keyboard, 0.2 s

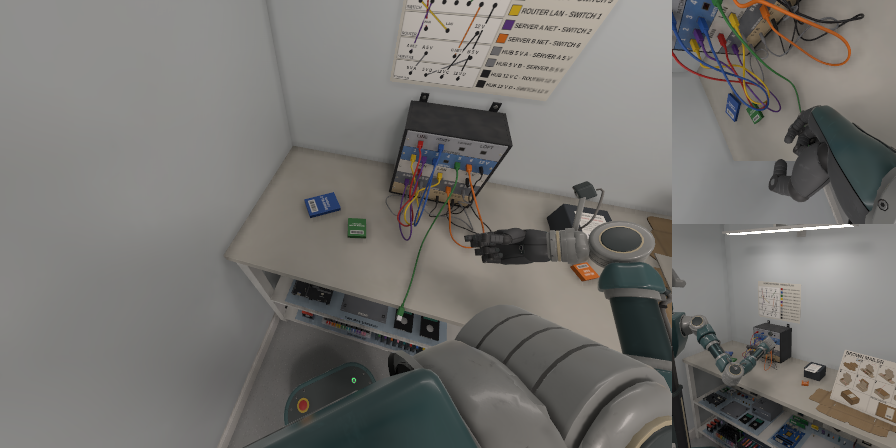R 291 449 276, -99 9 6, 10 86 50, 14, tips 17 26 106, 18 67 108, 6 43 74, -10 40 66, -21 39 59. Base. Camera 632, 0 82 58, 100 0 0

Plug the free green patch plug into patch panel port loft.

> a8 f7 s10 i4 q7 l2 x1
